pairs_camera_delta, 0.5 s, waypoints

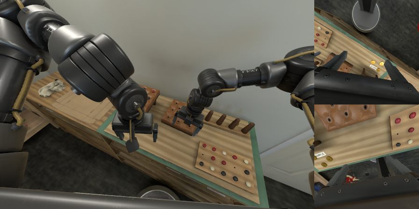R 144 127 585, -16 74 66, 86 43 -27, 110. L -69 119 395, 0 68 73, -100 -4 4, 110. Base. Head 3 47. Camera 747, 0 -68 -74

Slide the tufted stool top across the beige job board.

R: position x=+11 y=-22 z=+4 rotation rx=+6.2 ry=-1.8 rz=-14.2 | L: position x=+0 y=+1 z=+0 | base forward=+0 left=+0 turn_left=+0.0
